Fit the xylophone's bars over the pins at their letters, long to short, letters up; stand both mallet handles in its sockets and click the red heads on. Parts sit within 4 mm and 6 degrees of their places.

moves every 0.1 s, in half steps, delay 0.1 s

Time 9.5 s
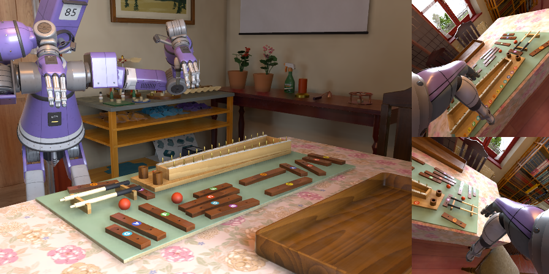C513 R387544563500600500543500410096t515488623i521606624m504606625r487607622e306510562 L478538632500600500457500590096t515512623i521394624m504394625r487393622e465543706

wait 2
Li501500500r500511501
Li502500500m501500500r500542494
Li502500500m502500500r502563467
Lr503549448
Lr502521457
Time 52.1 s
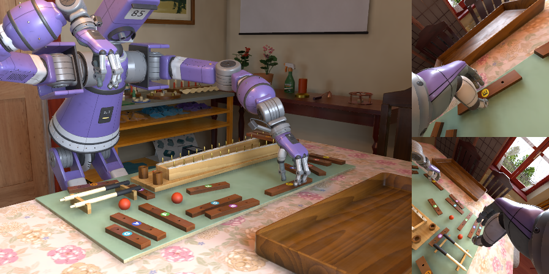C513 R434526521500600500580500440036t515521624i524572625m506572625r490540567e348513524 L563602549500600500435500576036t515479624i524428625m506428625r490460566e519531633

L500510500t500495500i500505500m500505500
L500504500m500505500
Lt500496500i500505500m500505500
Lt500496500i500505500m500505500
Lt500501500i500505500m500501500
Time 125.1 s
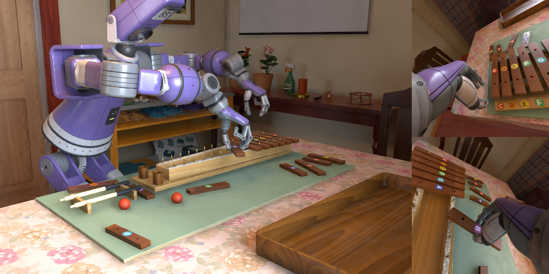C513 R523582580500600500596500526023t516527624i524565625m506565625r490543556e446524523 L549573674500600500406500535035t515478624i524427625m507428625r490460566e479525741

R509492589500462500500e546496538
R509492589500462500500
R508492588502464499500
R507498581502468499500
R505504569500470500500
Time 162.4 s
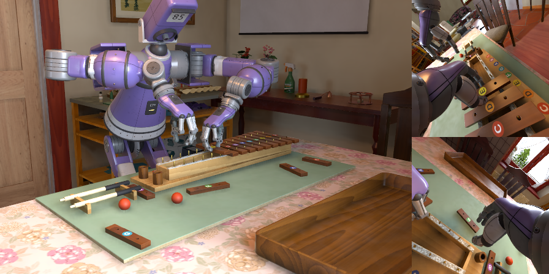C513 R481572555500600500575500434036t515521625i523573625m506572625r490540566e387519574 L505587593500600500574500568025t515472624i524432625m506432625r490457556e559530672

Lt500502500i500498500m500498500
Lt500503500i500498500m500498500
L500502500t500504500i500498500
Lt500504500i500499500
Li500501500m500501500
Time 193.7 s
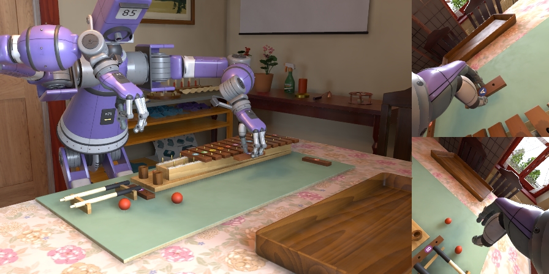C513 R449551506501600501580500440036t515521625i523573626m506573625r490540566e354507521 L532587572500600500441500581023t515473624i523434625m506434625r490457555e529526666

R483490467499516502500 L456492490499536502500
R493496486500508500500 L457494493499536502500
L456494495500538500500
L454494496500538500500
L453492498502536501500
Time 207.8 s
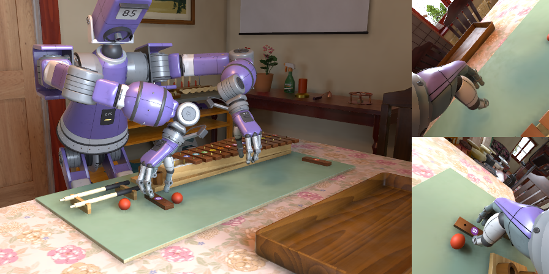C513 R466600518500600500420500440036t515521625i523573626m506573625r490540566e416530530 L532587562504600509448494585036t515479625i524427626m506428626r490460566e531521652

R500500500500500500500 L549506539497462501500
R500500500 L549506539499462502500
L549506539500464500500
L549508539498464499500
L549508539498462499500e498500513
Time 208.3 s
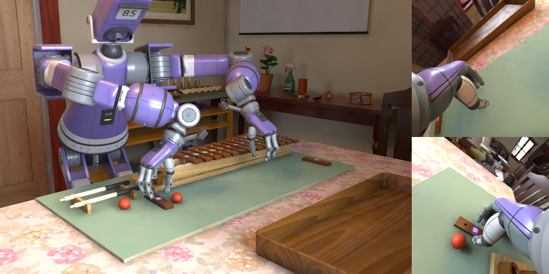C513 R466600518500600500420500440036t515521625i523573626m506573625r490540566e416530530 L545589572501600508422495562036t515479625i524427626m506428626r490460566e531523658

L550506537498462499500e498494513
L550506537498464499500
L547508538498464499500
L549506539498462499500
L549506539498464499500
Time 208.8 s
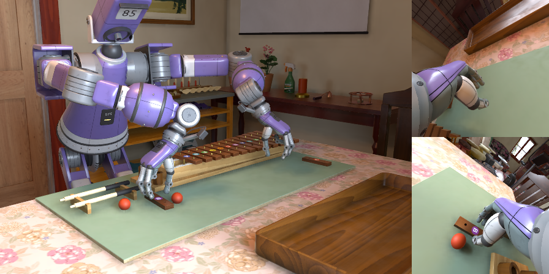C513 R466600518500600500420500440036t515521625i523573626m506573625r490540566e416530530 L558591582499600506405497531036t515479625i524427626m506428626r490460566e530523662

L547506538498464499500
L549506539498462499500
L547506538498462499500
L549508539498462499500
L547508538498464499500
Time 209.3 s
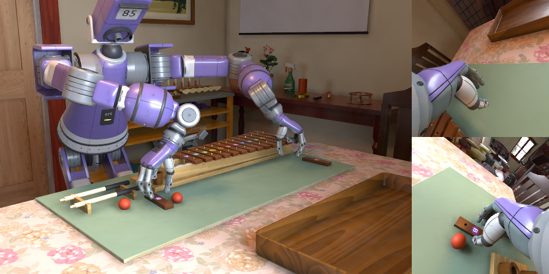C513 R466600518500600500420500440036t515521625i523573626m506573625r490540566e416530530 L572592593498600503400498496036t515479625i524427626m506428626r490460566e530525662

L547506538499464497500e502496489
L547506538499464497500
L549506539499462497500
L547508541501462498500
L547506538498464499500
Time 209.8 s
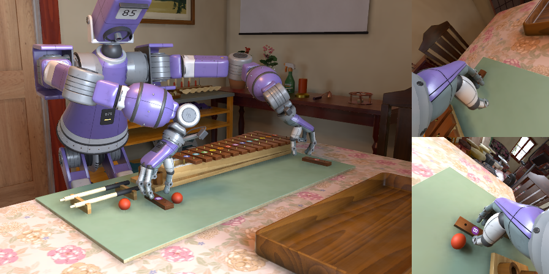C513 R466600518500600500420500440036t515521625i523573626m506573625r490540566e416530530 L585594604498600501408499462036t515479625i524427626m506428626r490460566e531525659

L547506538499464497500
L545508537499464497500
L541512532499466497500
L533518526499470497500
L519520515501478498500
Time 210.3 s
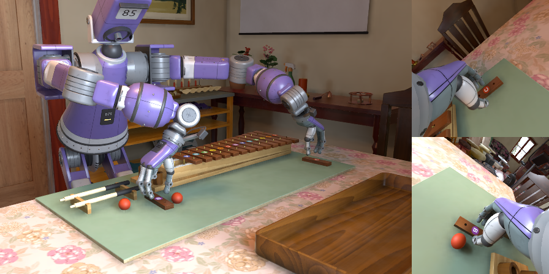C513 R466600518500600500420500440036t515521625i523573626m506573625r490540566e416530530 L597597613499600500425499434036t515479625i524427626m506428626r490460566e531528652

L508518505501486498500
hold
L500502500
hold
hold
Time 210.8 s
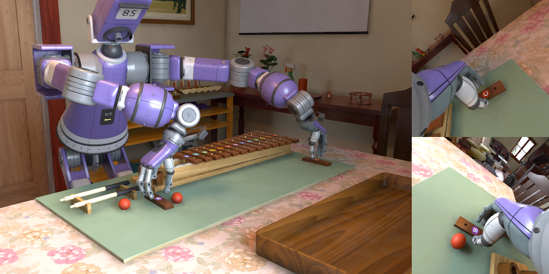C513 R466600518500600500420500440036t515521625i523573626m506573625r490540566e416530530 L598600615500600500431500427036t515479625i524427626m506428626r490460566e531529649

hold
R500510500
R497518501500502500500
R497520501
R498516499t500503500i500496500m500497500
R500510500t500505500i500493500m500495500
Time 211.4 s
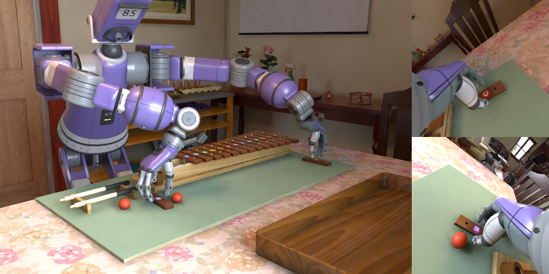C513 R466603518500600500420500440036t515522625i523572626m506573625r490540566e416532530 L598600615500600500431500428036t515479625i524427626m506428626r490460566e531529650

Rt500505500i500493500m500495500
Rt500505500i500493500m500495500
Rt500501500i500498500m500495500
Ri500499499m500495500
Rt501506499i500495499m500499499
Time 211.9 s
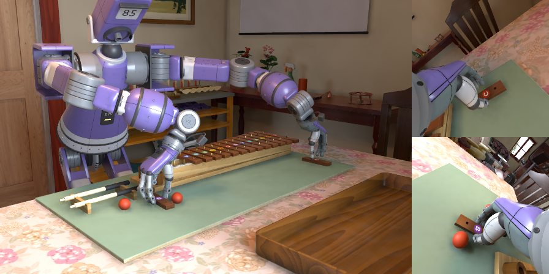C513 R466604518500600500420500440025t515525625i524565626m506566626r490540566e416532531 L598600615500600500431500428036t515479625i524427626m506428626r490460566e531529650

R500498500t501511497i499493498m500498498r500500498
R500486500500498500500t501515496i499492498m500497498r500500497
R500474500500492500500m500495498r500500497
R500470500500480500500r500500497
R501472503500470500500t502512497r500500497
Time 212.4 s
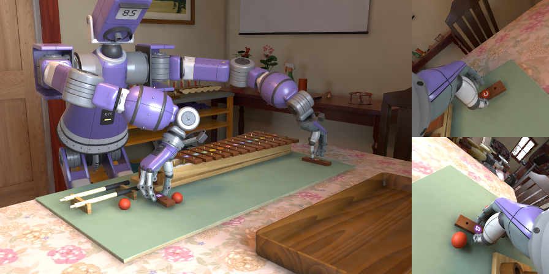C513 R466601518500600500423500437023t514527624i524564626m506566625r490540563e415529529 L598600615500600500431500428036t515479625i524427626m506428626r490460566e531529650

R501476506502464501500r500500497e482470488
R503476509502462501500e483468489 Le499494497
R503478514500462500500r500501497e481472490
R503478517500462500500e482476491
R505482518500462500500e486480493
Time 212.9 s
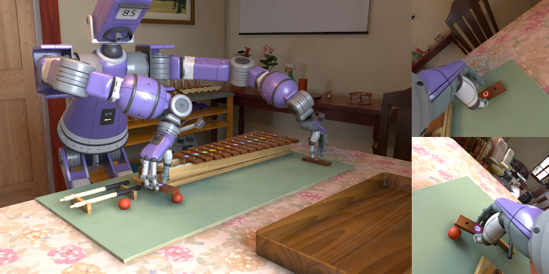C513 R466594521500600500449500414023t515527624i524564626m506566625r490541558e410522526 L598600615500600500431500428036t515479625i524427626m506428626r490460566e532529649

R507484519501462498500r500501498e486482493
R505488522500462500500e483480493
R505490522500462500500
R506490523500462500500
R503494524502462501500
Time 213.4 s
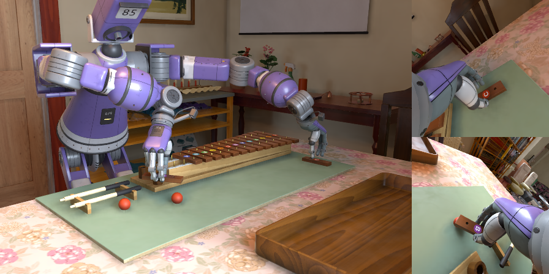C513 R468590526500600500483500401023t515527624i524564626m506566625r490542556e406517525 L598600615500600500431500428036t515479625i524427626m506428626r490460566e531528649

R506490523500462500500
R506490523501462498500
R506490523501462498500e486480496
R506490523500462500500
R505490525500462500500
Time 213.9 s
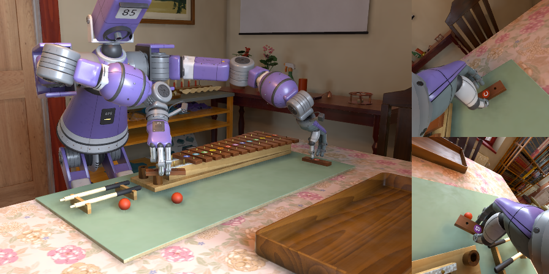C513 R470588533500600500519500402023t515527624i524564626m506566625r490542556e402514523 L598600615500600501431500428036t515479625i524427626m506428626r490460566e532529650

R506488523500462500500
R503490524500462500500
R505492525500462500500
R506492523500462500500e483488496
R506490523503462499500e481484497
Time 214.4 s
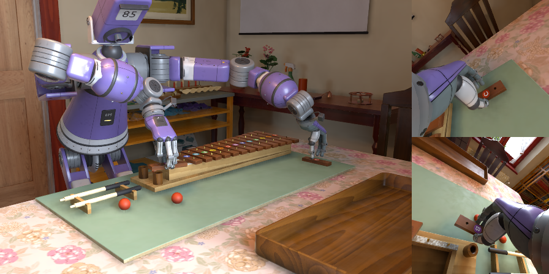C513 R471585540500600500553500415023t515527624i524564626m506566625r490542556e397511522 L598600615500600500431500428036t515479625i524427626m506428626r490460566e532529649

R506490523503460499500
R506492523500460500500
R506490523500462500500
R505490525500462500500
R505490522500462500500
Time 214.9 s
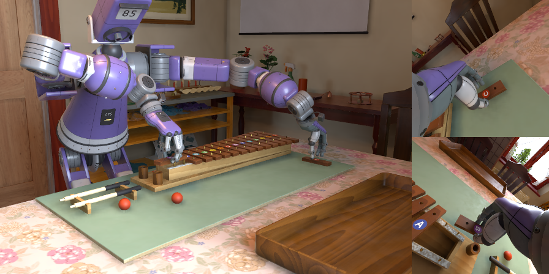C513 R473583546500600500580500440023t515527624i524564626m506566625r490542556e393509521 L598600615500600500431500428036t515479625i524427626m506428626r490460566e532529649

R505492522501462498500e486486500
R506490523501462498500e492488502
R506490523500464500500e493492500
R506490523500462500500e494492501
R503494524502462501500e496492502
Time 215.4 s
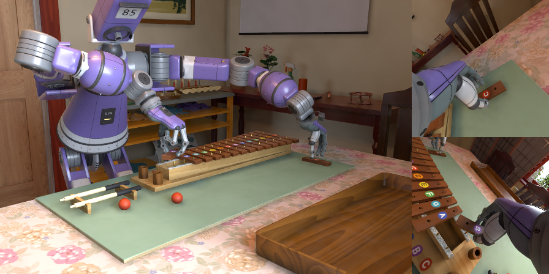C513 R474580552500600500596500472023t515527624i524564626m506566625r490542556e390506521 L598600615500600500431500428036t515479625i524427626m506428626r490460566e531528649

R506490523502462501500t503513497r500501500e498486503
R506490523500462500500e498484503
R506490523501460498500e501484506
R506490523501462498500
R506492523500462500500
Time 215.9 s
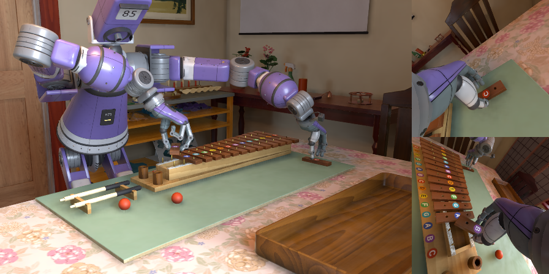C513 R476578559500600500600500508023t516526624i524564626m506565625r490543556e390502522 L598600615500600500431500428036t515479625i524427626m506428626r490460566e532529649

R505496525500462500500
R505500525500460500500
R506506523500460500500
R505514518500462500500
R503520514500462500500
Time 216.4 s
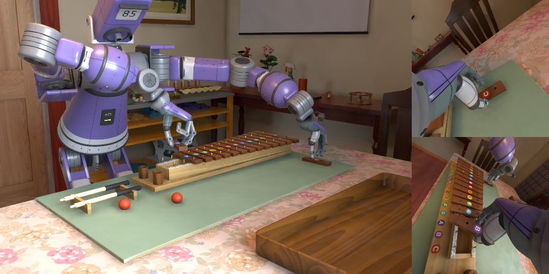C513 R477578565500600500590500543023t516526624i524564626m506565625r490543556e394506522 L598600615500600500431500428036t515479625i524427626m506428626r490460566e532529649

R501522510500462500500
R501522506500466500500
R501520503500476500500
R500518500500484500500
R500512500
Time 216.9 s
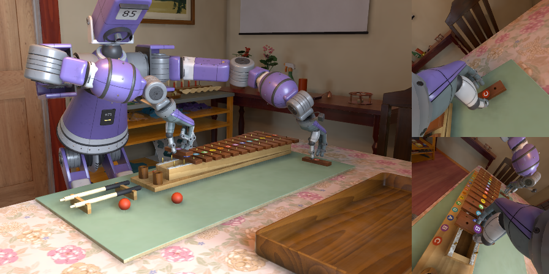C513 R478583567500600500574500567023t516526624i524564626m506565625r490543556e396517521 L598600615500600500431500428036t515479625i524427626m506428626r490460566e532529649

Re502494501
hold
hold
Rt501513497m500496499
hold
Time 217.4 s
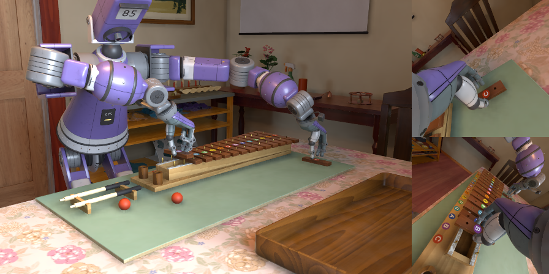C513 R478584567500600500573500568023t516526624i524564626m506565625r490543556e396517521 L598600615500600500431500428036t515479625i524427626m506428626r490460566e532529649

hold
R499502497
R498504496500502500500
R495508497500504500500
R497510498
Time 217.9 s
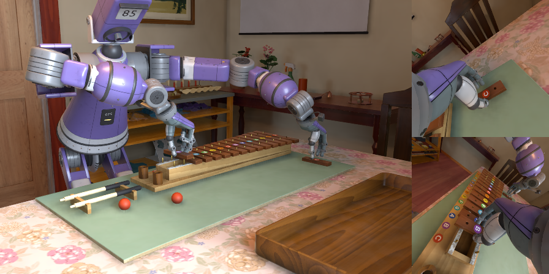C513 R477585567500600500574500568023t515526624i524564626m506566625r490543556e396517521 L598600615500600500431500428036t515479625i524427626m506428626r490460566e532529649

R500510500
R502510501
R500510500
hold
hold
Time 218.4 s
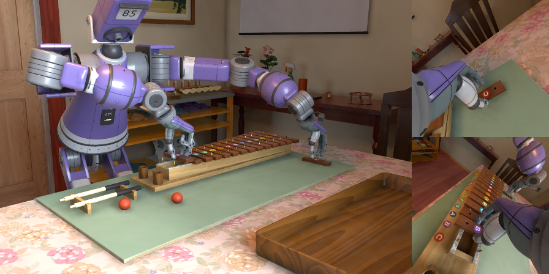C513 R477588567500600500574500567023t515526624i524564626m506566625r490543556e396518521 L598600615500600500431500428036t515479625i524427626m506428626r490460566e532529649

R500500500t501512497
R500502500t501506499i499496499m500498499
Rt500499500i500501500m500501500
R500502500
Rt500499500i500502500m500502500
Rt500498500i500502500m500502500
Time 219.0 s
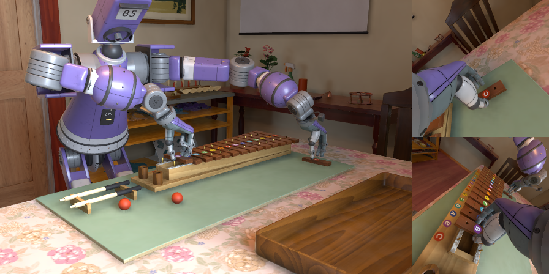C513 R477588567500600500574500567026t515525625i524566626m507567625r490543556e396518521 L598600615500600500431500428036t515479625i524427626m506428626r490460566e532529649

Rt500497500i500503500m500504500
Rt500497500i500504500m500505500
hold
Ri500504500m500504501 L500502500
Ri500504500m500504501 L498510499
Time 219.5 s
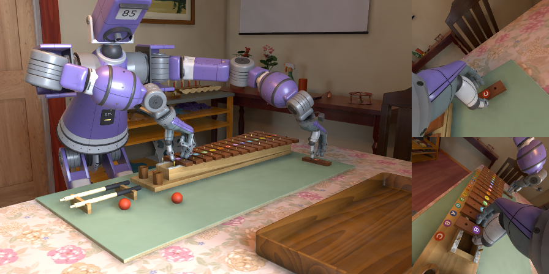C513 R477588566500600500574500567032t515522625i524568626m506570625r490543556e396518521 L598600615500600500431500428036t515479625i524427626m506428626r490460566e532529649

L499518497499502502500
Rm500504501 L499520497
Ri501504501 L500516500500502500500t500495500i500505500m500503500
L500510500t500493500i500507500m500506500
Lt500493500i500507500
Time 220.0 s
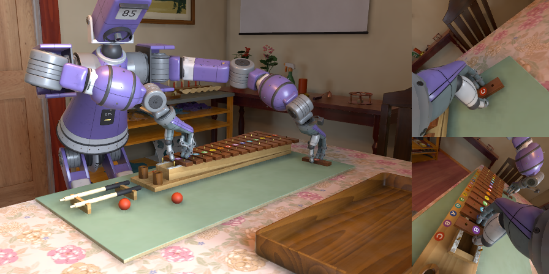C513 R477588566500600500574500567034t515521625i524569625m506571625r490543556e396518521 L598604614500600500430500429032t515477625i524430626m506429626r490460566e531530648

L500502500t500494500i500508500m500506500
Lt500499499i500502499m500503499
Lt500494498i499504498
Ri501504501 Lt501489497i499505498m500503498r500500497
R501500503t500499500i501508501m500504502r500499502 L502498501t501485496i499507498m500504498
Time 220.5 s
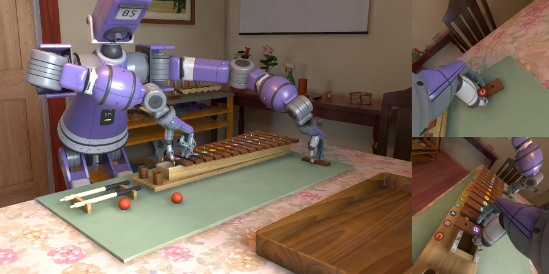C513 R477588566500600500574500567034t515521625i524569626m506572625r490543556e396518521 L598604614500600500430500429024t515474625i524435625m506434625r490460566e531531648

R501484503i500508500r500498506 L502484501500502500500r500500497
R500466500500504500500i500508500m500504501r500497507 L498468499500506500500t502487497m500505498r500500497
R497452491498518499500t501500500i500501500m500499500r500499506 L493456493500518500500t502488497
R489448476498530499500t500501500i500497500m500497499r500500504 L484450485500530500500r500500497
R481462459500536500500i500496500m500497499e460450500 L470462473500536500500
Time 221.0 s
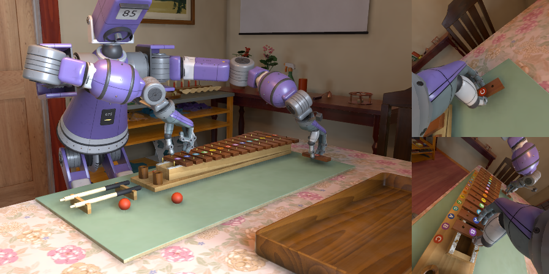C513 R477580565500600500580500560039t515521625i524576626m506575626r490540564e392511521 L597597613500600500423500436023t515473624i524435625m506434625r490460561e531527655

R474480445502536501500r500500502e451460499 L459478464500536500500r500499497
R472490441500536500500 L457488460500536500500e497486522
R471494438500538500500 L456492457500538500500e498492518
R472496436500538500500 L454494458499538502500r500499498e497496519
R471498438499536502500 L453496459499538502500e498498513
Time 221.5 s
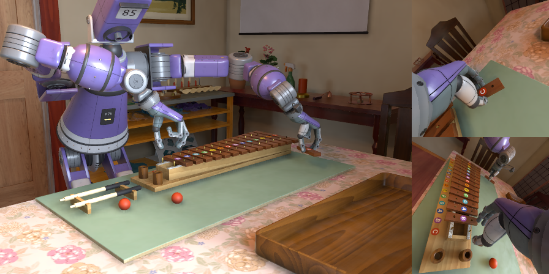C513 R469576550500600500596500529036t515522625i524573626m506573626r490541566e378503520 L586592603500600501406500466023t515473624i524435625m506434625r490459558e531524661

R471494438499536502500 L455492459500538500500
R470496437500538500500 L454494458500538500500
R471496438500538500500e460506500 L455494456499536502500
R471494438499538502500e459520497 L454496458499536502500
R471496435499538502500 L454494458500538500500
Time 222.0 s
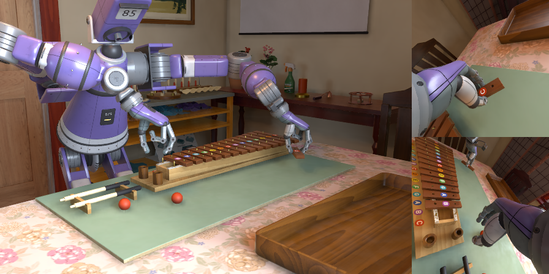C513 R462574533500600500600500494036t515522625i524573626m506573626r490541566e366503520 L573590591500600500400500501023t515473624i524435625m506434625r490458556e530524663

R470498437500538500500 L453494459500538500500
R471496438498538499500 L453494459499538502500
R473496439497536501500 L453494462499536502500
R472496436499538502500 L449494464499538502500
R471496438500536500500e481500504 L448494466500538500500
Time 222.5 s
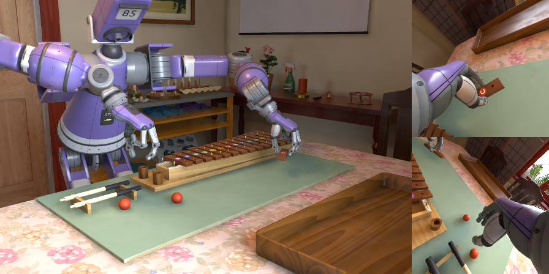C513 R454573516500600500591500459036t515522625i524573626m506573626r490541566e358505521 L560588580500600500407500536023t515473624i524435625m506434625r490458556e530524663

R474496442500534500500e485496505 L447494468500538500500e498492496
R475496447500532500500 L445492467500538500500
R482498462499524502500 L446494469499536502500
R488498475499514502500 L445496474499536502500
R496498488500506500500 L443494474500538500500
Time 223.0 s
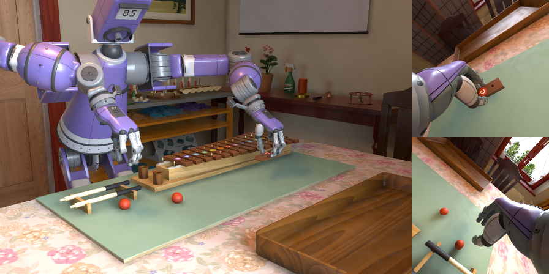C513 R447573502500600500577500436036t515522625i524573626m506573626r490541566e355505521 L545587572500600500425500566023t515473624i524435625m506434625r490458556e530523662

L442492476500538500500
L442494479500538500500
R500500500 L441494480499538502500t503487497r500499500e502492494
L440494482499538502500e501490491
L441494485500536500500
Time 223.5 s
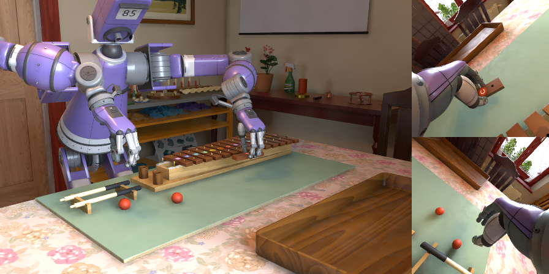C513 R447572501500600500576500435036t515522625i524573626m506573626r490541566e355505521 L529585566500600500454500589023t516473624i524435626m506434625r490457556e531522660

L439494487502536501500
L438494488502538501500
L439494491499538502500
L439494494499538502500
L437492494500538500500
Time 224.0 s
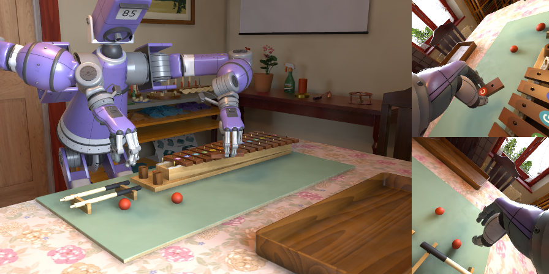C513 R447572501500600500576500435036t515522625i524573626m506573626r490541566e355505522 L513584562500600500487500599023t516473624i524434626m506434625r490457556e531521657

L437494494500538500500e503488478
L438494495500536500500
L437494497500536500500
L437494497499538502500
L437494497501538503500
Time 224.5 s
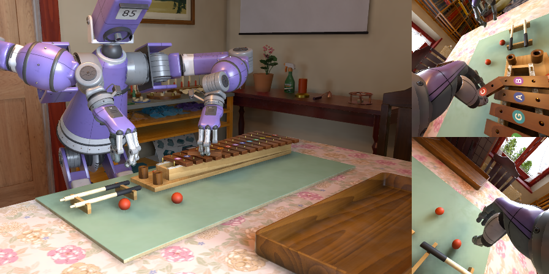C513 R447572501500600500576500435036t515522625i524573626m506573626r490541566e355505522 L496582561501600500522500597023t516473624i524434626m506434625r490457556e531519651

L438494495502538501500
L438494495500538500500
L437494497500536500500t501488497e499492461
L439496498500536500500e496492455
R500502500500502500500 L443500496500536500500e496494455
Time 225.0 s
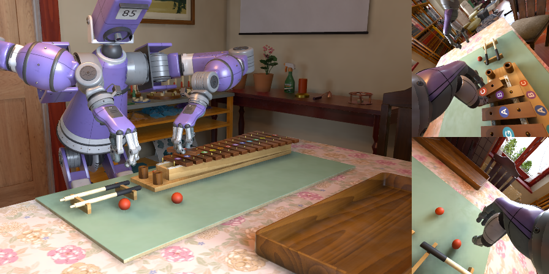C513 R447572501500600500576500435036t515522625i524573626m506573626r490541566e355505522 L478580560501600500555499583023t516473624i524434626m506434625r490457556e531517640

L453510495499532502500e495502461
R500500500 L471518497499524502500
L490522501502514501500
L497516501502506501500
hold
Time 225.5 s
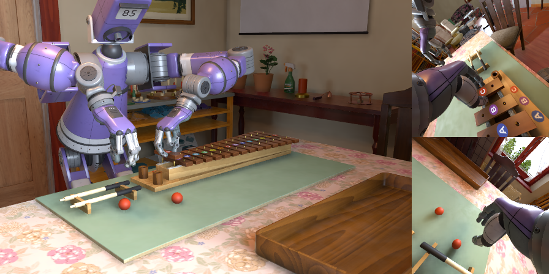C513 R447572501500600500575500434036t515522625i524573626m506573626r490541566e355505521 L470584560500600500573499569023t516473624i524435626m506434625r490457556e530519634

hold
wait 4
L502502501
L502506504500498500500
L502508504
L501510503
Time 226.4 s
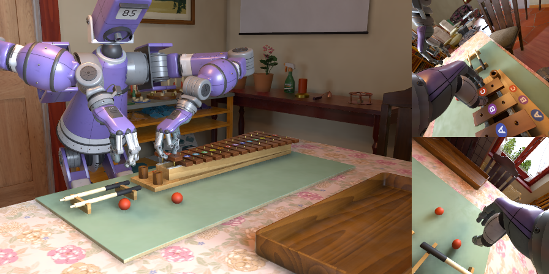C513 R447572501500600500575500434036t515522625i524573626m506573626r490541566e355505521 L470585560500600500572500569023t516473624i524435626m506434625r490457556e530519634

L502510501
L500510500
L500510500
hold
L500500500
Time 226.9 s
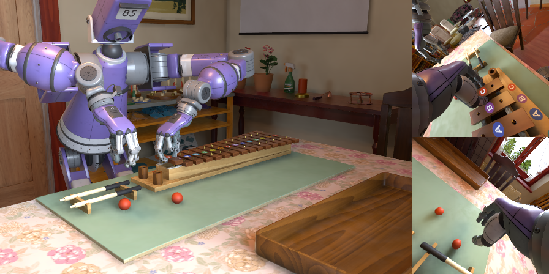C513 R447572501500600500575500434036t515522625i524573626m506573626r490541566e355505521 L470587560500600500572500569023t516473624i524435626m506434625r490457556e530520634

hold
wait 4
Lt500488497m500504499
L500502500t500494499i500503500m500502500
Lt501500500i500499500m499500500
Lt500501500m500499500
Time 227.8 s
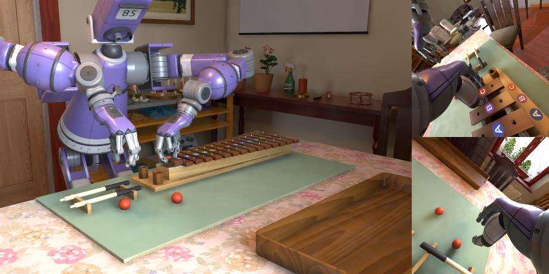C513 R447572501500600500575500434036t515522625i524573626m506573626r490541566e355505521 L470587560500600500572500569025t515473624i525433626m506433626r490457556e530520634

Lt500502500i500499499m500499499
Lt500503500i500498500m500498500
Lt500504500i500497500m500497500
Lt500505500
Lm500499500
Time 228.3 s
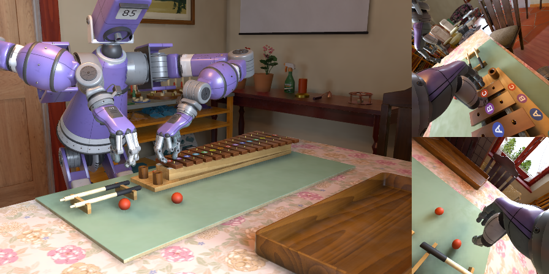C513 R447572501500600500575500434036t515522625i524573626m506573626r490541566e355505521 L470588560500600500572500569031t515476624i524430626m506430625r490457556e530520634

Lt500504500
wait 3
Lt501501501
hold
Lt501500501
L502496501
L502478501
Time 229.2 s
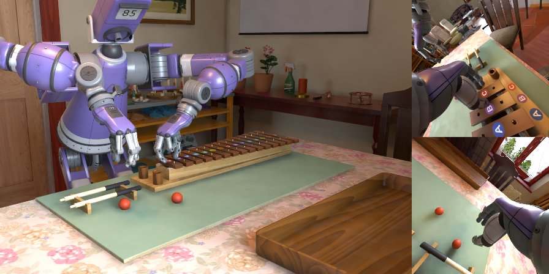C513 R447572501500600500575500434036t515522625i524573626m506573626r490541566e355505521 L470587560500600501572499569034t516479625i524430626m506429625r490457556e530520634

L500460500t500499500i500499500r500501502
L498458499r500502506
L498468499t499499499r500503507
L500484500i499500500r500502506
Lr500500504
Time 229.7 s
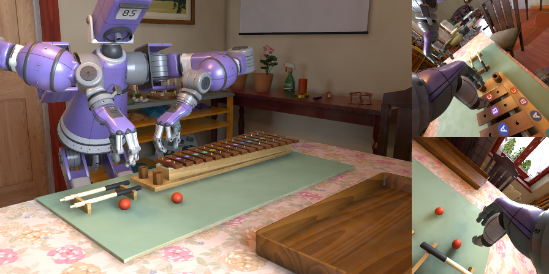C513 R447572501500600500575500434036t515522625i524573626m506573626r490541566e355505521 L470579560500600500572500569033t516478624i524429626m506429625r490460563e530517635

L500500500m500499500
hold
Lr500500501 B499499501
B495494505
B488487512
B482479519
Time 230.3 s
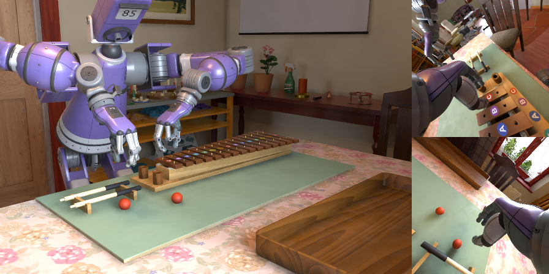C513 R447573502499600500576501435036t515522625i524573626m506573626r490541566e354505521 L469579562500600500571500571034t515478624i523429626m506429625r490459566e527517638

B477473524
B474469528
B473467529
B473468529
B476471526
